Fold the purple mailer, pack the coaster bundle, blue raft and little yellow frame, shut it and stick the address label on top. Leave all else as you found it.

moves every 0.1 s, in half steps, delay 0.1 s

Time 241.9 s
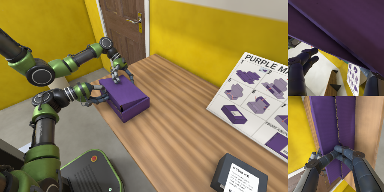C545 R454608369561565546449576461000t500499642i512505646m488505646e444578256 L475610396529540413565558549088t500553645i512447647m488448646e383577374

Rt500504498i500491496m500492497
R497498497i500492496
R482496484t500497500i500498498m500498498
R467490462503504503500t500486503i500510500m500510500 L496506496503500497500
R475482430511520520500t500479503i500518501m500518501 L493506493507500493500
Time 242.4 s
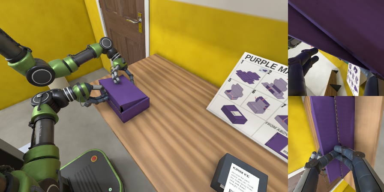C545 R453608368561565546448576461000t500497643i512504646m488504646e444578256 L475610396529540413565558549088t500553645i512447646m488448646e383577374

R498474402522540540500t500480502i500518501m500518501 L489508491509498489500
R541470386530558557500t500487501 L489508491513498485500i500502501
R577470383532566566500i500506500 L489510491513498482500i500502501
R603470391532566566500 L490510493515500481500
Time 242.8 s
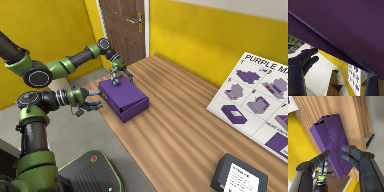C545 R454604354555572542427566483028t500477645i512521646m488522646e449577251 L474611395532543415568552552088t500553645i512447646m488448646e381578372

R616474404531564562500 L493512493515500481500
R619476420530560555500 L494510494513500482500
R619480431528556550500 L494508494512500486500
R620484438529554547500 L493508496509500489500
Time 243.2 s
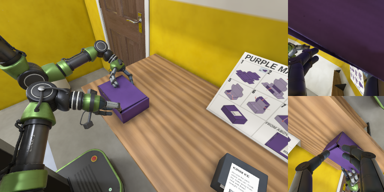C545 R473600339542582538409536520030t500476645i512523646m488523646e444572236 L473612395536545418573541555088t500553645i512448647m488448646e377579368

R625486442529552545500 L494508497507500490500i500501500
R626490444527554543500 L496508498506498492500
R633492443530552540500 L497508497504500493500
R639494440533552540500 L497506497
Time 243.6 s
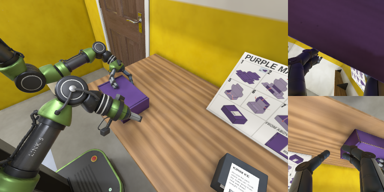C545 R492598330531586540414507550030t500476645i512523646m488523646e423572237 L473613394538547420574536557087t500553645i512449647m488448646e376579366

R643496430537552539500
R645500420541554541500 Li500500499
R642504406546554539500
R636508390553554538500
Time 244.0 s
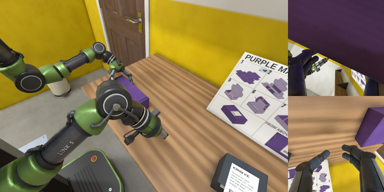C545 R514598320523583551434476571030t500476645i512523646m488523646e417577258 L473613394539546420575535557088t500553645i512448646m488448646e375579366

R625512376557554537500
R608516361563556534500 Li500500501
R593520351563558531500
R579526342566560529500
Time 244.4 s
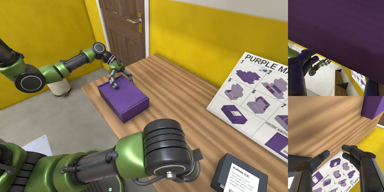C545 R535600301525568569464440572030t500476645i512523646m488523646e429579272 L473613394539546420575535557088t500553645i512448646m488448646e375579366

R571530339566560526500
R566532340566560523500
R566532346563558523500
R569534357563558523500
